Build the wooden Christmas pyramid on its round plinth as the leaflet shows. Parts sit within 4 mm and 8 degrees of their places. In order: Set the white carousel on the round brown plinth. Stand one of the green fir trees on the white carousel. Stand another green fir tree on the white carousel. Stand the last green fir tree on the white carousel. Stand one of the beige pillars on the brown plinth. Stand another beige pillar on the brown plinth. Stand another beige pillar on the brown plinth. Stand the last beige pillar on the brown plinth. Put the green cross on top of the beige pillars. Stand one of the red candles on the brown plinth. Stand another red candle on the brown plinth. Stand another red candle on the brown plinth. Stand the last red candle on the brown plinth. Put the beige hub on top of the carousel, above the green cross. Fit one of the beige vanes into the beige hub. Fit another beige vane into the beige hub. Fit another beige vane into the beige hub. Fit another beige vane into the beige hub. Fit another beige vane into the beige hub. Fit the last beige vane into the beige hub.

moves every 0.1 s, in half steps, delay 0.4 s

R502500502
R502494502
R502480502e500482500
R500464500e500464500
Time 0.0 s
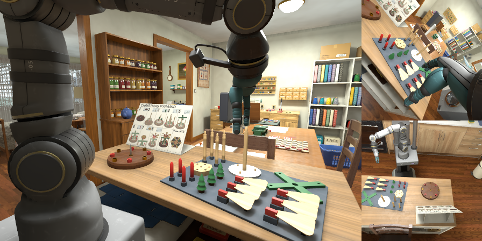C509 R535520346500600500539500592081t513490603i518589604m503590605e450466325

R500456500e500450500
R500462500e500458500
Re500476500
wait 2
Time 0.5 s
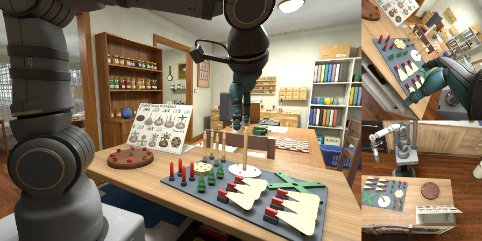C509 R535516346500600500539500592081t513490603i518589604m503590605e450462325

hold
hold
Ri501500500
Rm501500500
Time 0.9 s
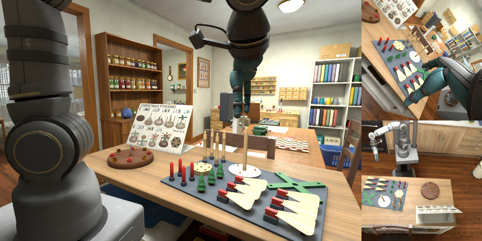C509 R535512346500600500539500592081t513490603i518589604m504590605e450459325

Ri502500500m502500500
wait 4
R501500504
R500498518
R496496540500502500500
R491494574500504500500
R488492602500510500500
R486490624500514500500
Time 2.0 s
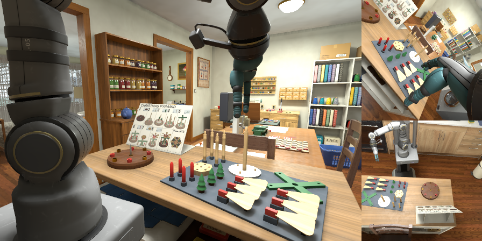C509 R535512346500600500539500592081t513490603i520589604m505590605e450459325

R485488638500516500500t500502501i500495501m500497500
R482488643500518500500t500508501i500489501m500492500
R484488644500518500500t500512501i500486501m500488500
R482488643502518498500t500512501i500488500m500488500
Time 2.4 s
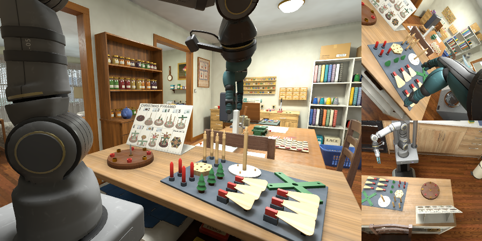C509 R533511364500600500544500590081t513490603i520589604m505590605e447459326

R484488644502518498500i500489500m500488500
R482488643502518498500t500506499i500489500m500488500
R484488644500518500500t500503498i500489500m500488500
R483488637502516500500t500507499i500495500m500488500
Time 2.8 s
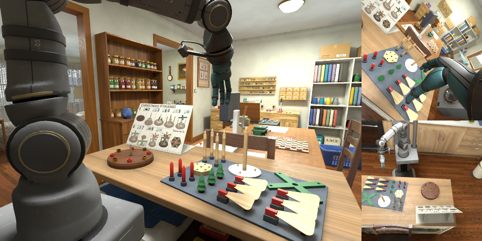C509 R530509388500600499554501584061t513502606i520573606m505577605e449459328

R485490626502514500500t500510500i500495500m500495500
R489492598502510500500t500511500m500496500
R493494568t500503500i500496500
R497496536t501511498i499492498m500492498
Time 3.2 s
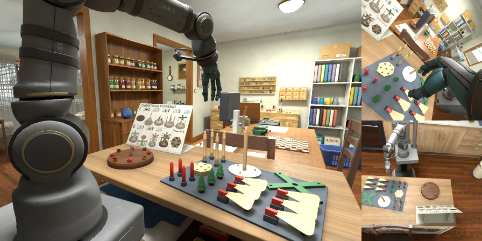C509 R528507409500600499561501579044t513507605i520563606m505564605e457459334

R499498516t500503500i500499500m500499500
Rt500508499i500497499m500497499
Rt499499501i501504501m500503501
hold
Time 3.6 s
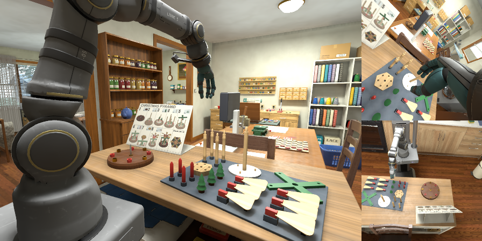C509 R526506423500600499564501577030t513516604i520558605m505559605e463461339

hold
Rt500499500i500501500
hold
hold
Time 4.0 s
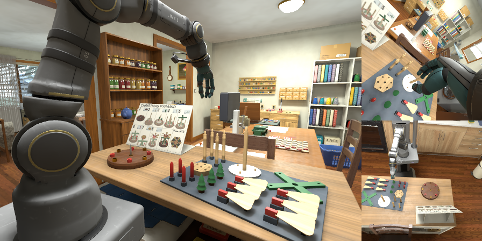C509 R526506423500600500564500577026t513520605i520559605m505559605e463461340

hold
B501501499
B506507491
R502500500 B517519476
B528530461
B534537452
B534537452
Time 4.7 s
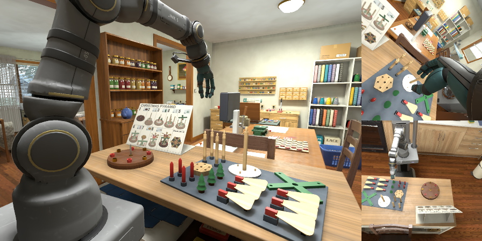C509 R526506423500600500565500576028t513519605i520559605m505560605e463461340

B528530460
B517518475
hold
hold
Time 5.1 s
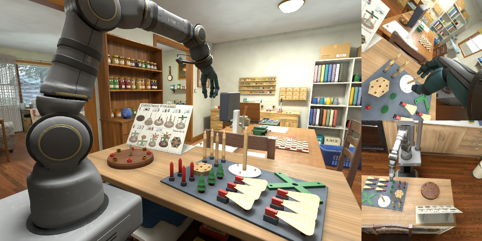C509 R532506430500600500573500568028t513519605i520559605m505560605e459461354

hold
hold
hold
hold
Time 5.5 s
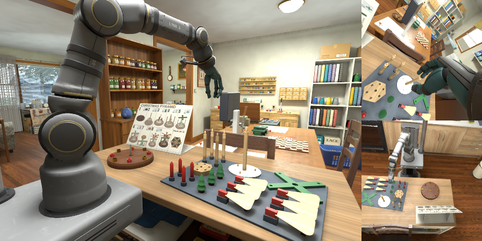C509 R534506431500600500576500565028t513519605i520559605m505560605e458461360

hold
R512508502
R526518505
R549534510
R569546512
R587558515
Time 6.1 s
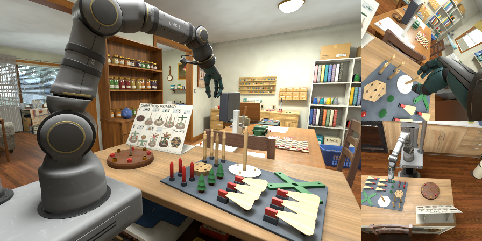C509 R534506431500600500576500565028t513519605i520559605m505560605e458461359

R598566517500498500500
R602570520
R602570520500498498500
R594564519
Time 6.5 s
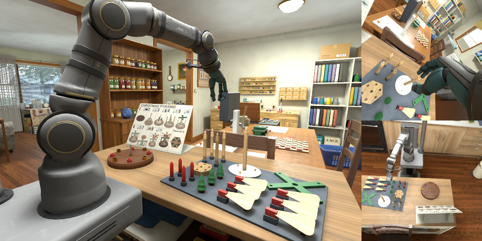C509 R542512432499600500576501565028t513519605i520559605m505560605e467465363

R582556516
R563544510
R544532507
R524520505
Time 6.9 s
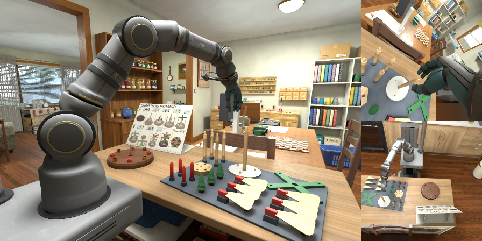C509 R561525436499600499576501566028t513519605i520559605m505560605e481475369

R510512502
R502508502
R500506500
hold
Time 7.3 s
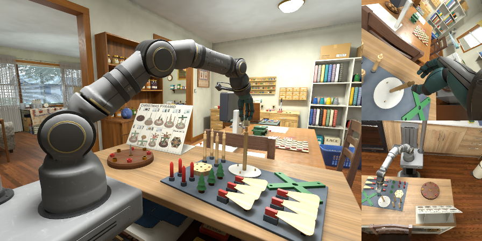C509 R570531437500600500576501566028t513519605i520559605m505560605e489483373

hold
hold
hold
hold
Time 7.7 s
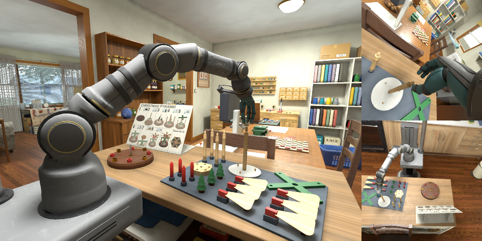C509 R571532438500600500576500566028t513519605i520559605m505560605e489484373

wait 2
R500512498
R501526496
R501548496
R500562498
R500566500
R500560500
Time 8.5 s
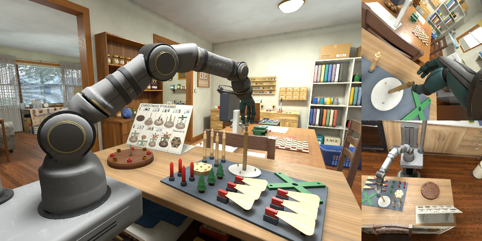C509 R571534437500600500576500566028t513519605i520559605m505560605e489484373

R500546500
R500534498
R500520500
hold
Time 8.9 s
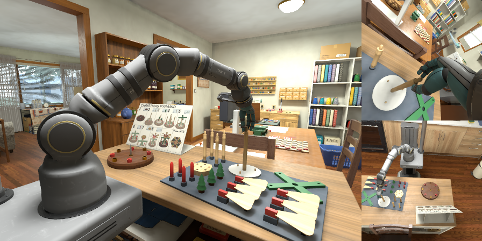C509 R571544437500600500576500565028t513519605i520559605m505560605e490485373

hold
hold
Rt500506500i500495500m500495500
hold
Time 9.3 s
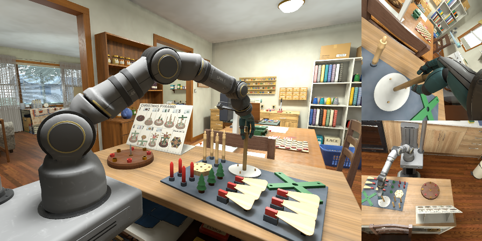C509 R571549437500600500576500565028t513519605i520559605m505560605e491486373

Ri500495500m500495500
Rt500505500i500494500m500495500
Rt500504500i500494500m500495500
Rt500505500i500494500m500495500
Rt500505500i500494500m500494500
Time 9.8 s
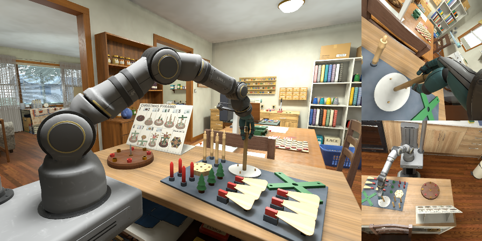C509 R571549437500600500576500565018t513524605i520555605m505555605e491486373

Rt500502499i500498499m500499499
Rt501506498i499497498m500498498
hold
Rt501508498i499496499m500496499
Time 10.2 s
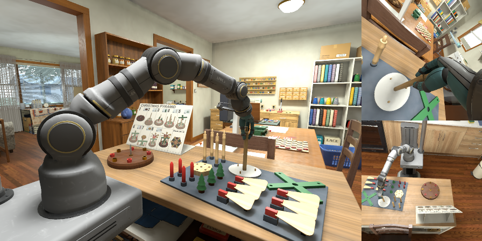C509 R571549437500600500576500565010t513527605i521550606m505550606e491486373

hold
hold
hold
R500484500
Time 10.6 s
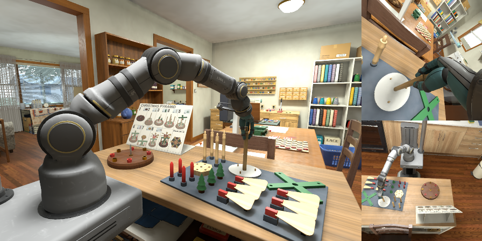C509 R571549437500600500576500565010t513528605i520549605m505550605e491486373

R500466500
R500444500
R500426500
R500404500
R500382500
R496366499
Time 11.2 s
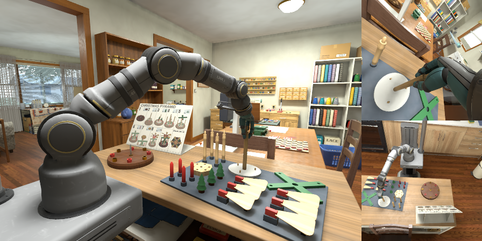C509 R571546437500600500576500565009t513527605i520549606m505550606e490485373

R489360502500498500500
R470364508
R446376514
R416402522500498500500
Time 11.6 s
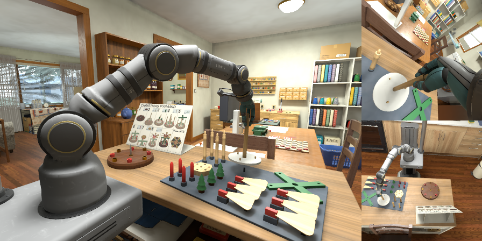C509 R571527437500600500576500565009t513527605i520549606m505550606e489484373

R393430528
R375466534500496500500
R367492535
R362512536500496502500
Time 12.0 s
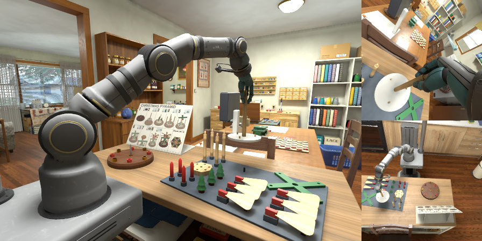C509 R565507439500600500575500566009t513528605i520549606m505550606e485481375

R362518536
R364522536500496502500
R366522537
R366524537500496500500
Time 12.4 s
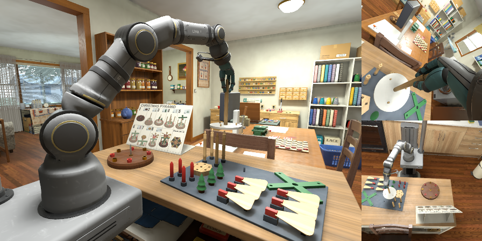C509 R544501445501600500574499567009t513528605i520549606m505550606e470468370

R364522536
R364522536
R364522536500496502500
R366522537
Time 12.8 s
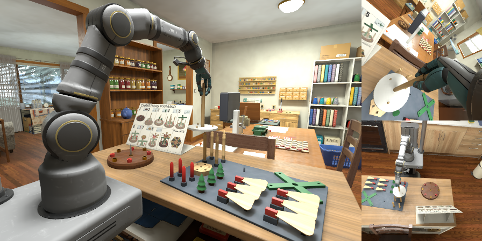C509 R518506452500600500573500569009t513528605i520549606m505550606e458463366

R366524537
R366522537500498500500
R364522538500496500500
R366522537
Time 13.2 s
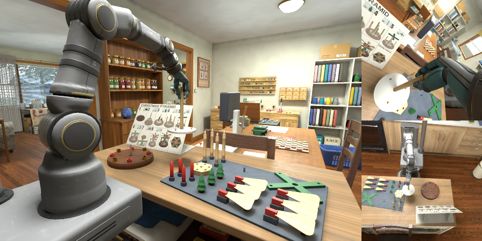C509 R498509457500600500572500570009t513528605i520549606m505550606e451461364

R366524537500496502500
R373524536
R377526535
R390528529e496514542
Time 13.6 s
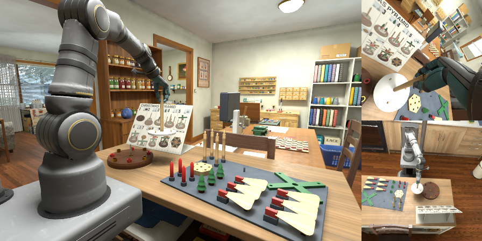C509 R475513464501600500570500571009t513528605i520549606m505550606e448461366

R406530524502498500500e496516540
R427532518
R446532516
R465530509
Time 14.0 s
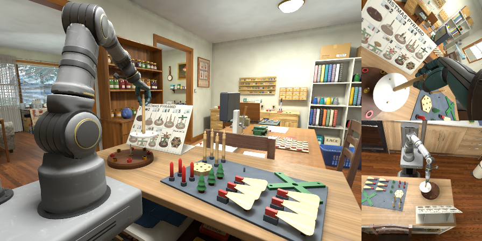C509 R451518471500600500569500572009t513528605i520549606m505550606e446463373

R483524505
R494520501
R500514500
R502510500
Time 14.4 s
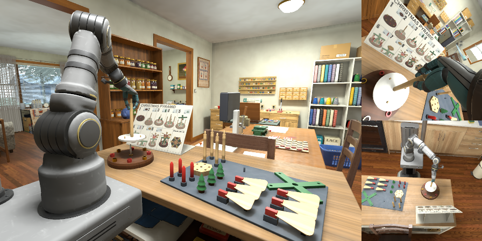C509 R440523474500600500569499573009t513528605i520549606m505550606e446465378

hold
hold
R502500498
hold
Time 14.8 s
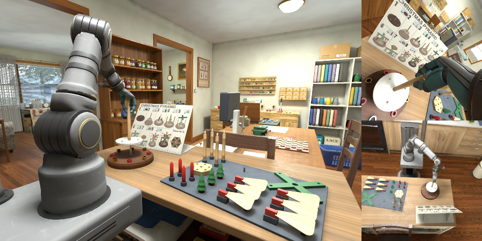C509 R438527474500600500569500573009t513528605i520549606m505550606e445466379

hold
hold
hold
hold
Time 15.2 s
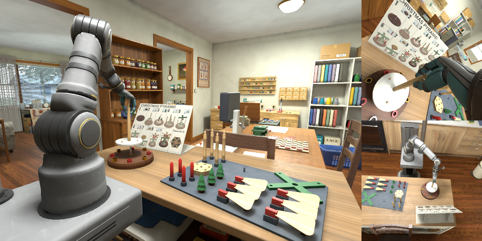C509 R438527474500600501569500573009t513528605i520549606m505550606e445466379

hold
hold
hold
hold
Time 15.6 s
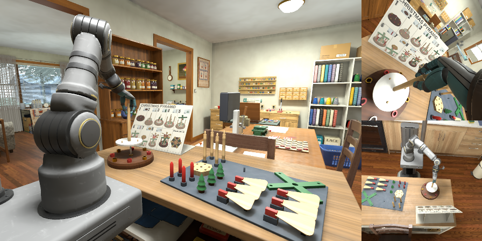C509 R438527474500600501569500573009t513528605i520549606m505550606e445466379

hold
hold
hold
R504500501
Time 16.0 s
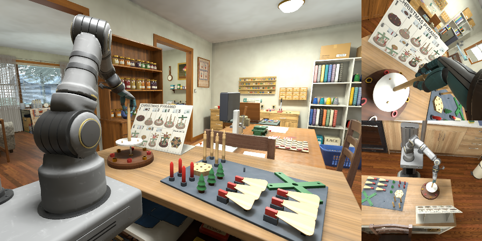C509 R438527474500600501569500573009t513528605i520549606m505550606e445466379

R505504503500498500500
R505508505500498498500
R505510503
R504512501
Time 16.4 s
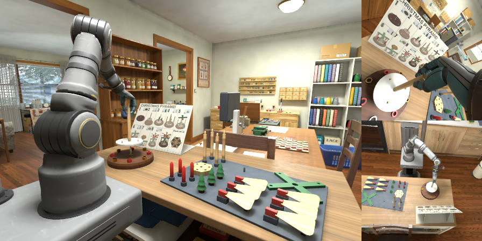C509 R438527474500600501569500573009t513528605i520549606m505550606e445466379

R502512498
R502514498
R500512500
R502512500
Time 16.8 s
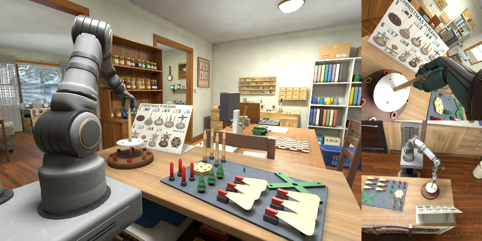C509 R439529475501600501568499573009t513528605i520549606m505550606e445466380

R502512500
R502512498
R502512498
R502512498
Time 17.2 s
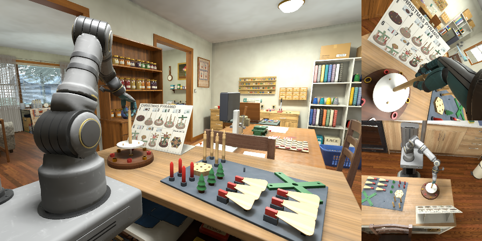C509 R439531475501600501568499573009t513528605i520549606m505550606e445467380

R502514500
R502514500
R502512500
R502512498
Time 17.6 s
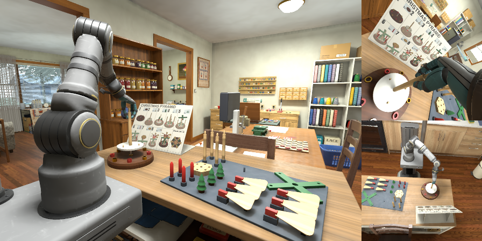C509 R439533475501600501568499573009t513528605i520549606m505550606e445467381

R502512498m500495498
R502514498
R502514498
R502512498
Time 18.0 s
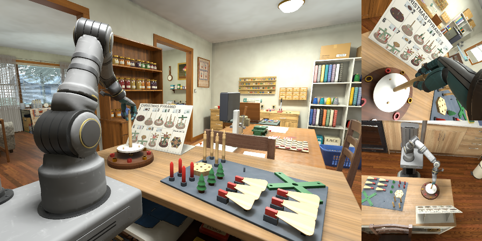C509 R439536475501600501568499573009t513528605i520549606m505550606e445467382

R502512500
R502512500
R502512500
R502512498
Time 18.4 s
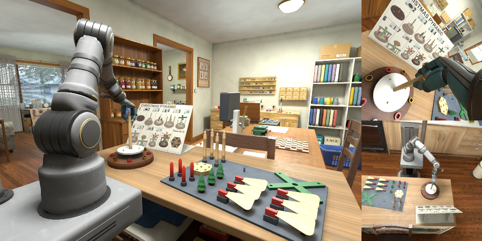C509 R439539475501600501568499573009t513527605i520549606m506550606e445468382

R502512498
R502512498
R502512500
R502510500
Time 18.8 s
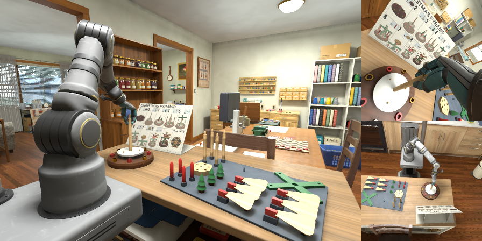C509 R439541475501600501568499573009t513527605i520549606m506550606e445468383

hold
R502502498
hold
hold
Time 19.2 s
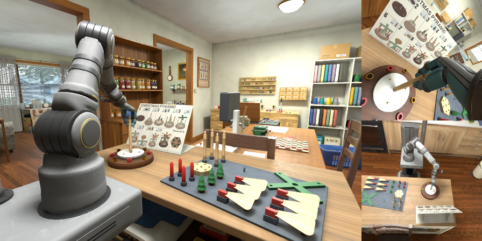C509 R439543475501600501568499573009t513527605i520549606m506550606e445468384

hold
Rt500503499i500498499m500498499
Rt500501500i500500501m500500501
Rt500499500i500501500m500501500
Rt500499500i500502500m500502500
Rt500498499i500503499m500503499
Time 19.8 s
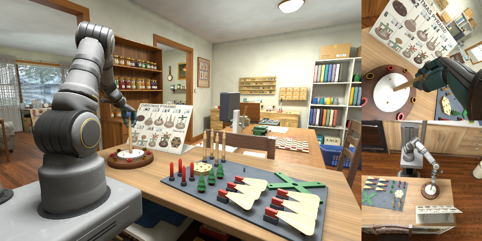C509 R439544475501600501568499573010t513527605i520549606m506550606e445468384

Rt500497500i500503500m500503500
Rt500494500i500507500m500507500
Rt500496500m500505500
Ri499504500
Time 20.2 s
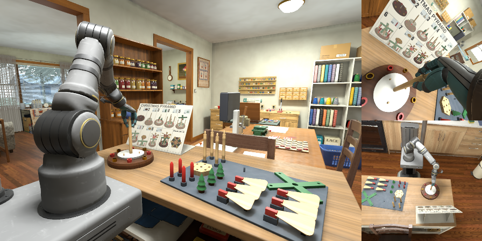C509 R439544475501600501568499573013t513525605i521551606m506552606e445468384

hold
hold
hold
hold
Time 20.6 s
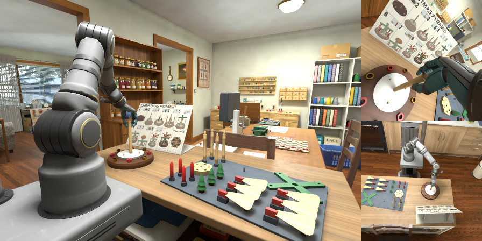C509 R439544475501600501568499573024t513521605i520557606m506557606e445468384

hold
R502486500
R502468500
R502448498
R505434497
R516422491
R536422483500498500500
R570448467500496500500
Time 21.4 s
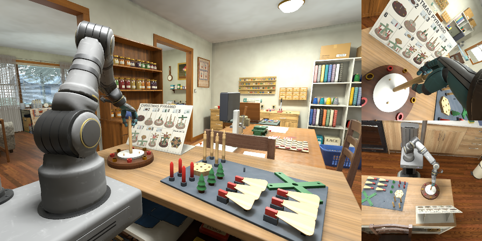C509 R439541475501600501568499573024t513521604i520557606m506558606e445468382

R597484452500494500500
R616518441500492502500
R620534440500490502500
R618542440498488502500
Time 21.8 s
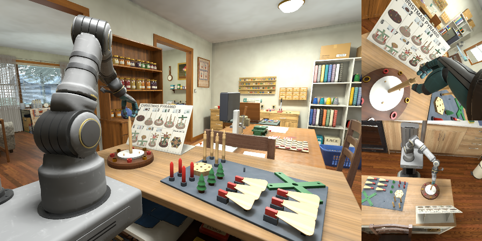C509 R442528473501600501568499574024t513521604i520557606m506558606e446464376

R618544442498488500500
R618546442498488500500
R618546442500488500500
R618546442500488500500
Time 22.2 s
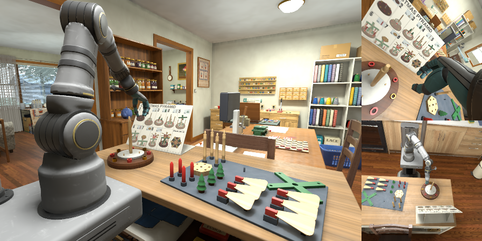C509 R461531464500600501564499577024t513521604i520557606m506558606e447461365

R618546442500488500500
R618546442500488500500
R618546440500488500500t500498500i500502500m500502500
R618546440500488500500t500493500i500508500m500508500
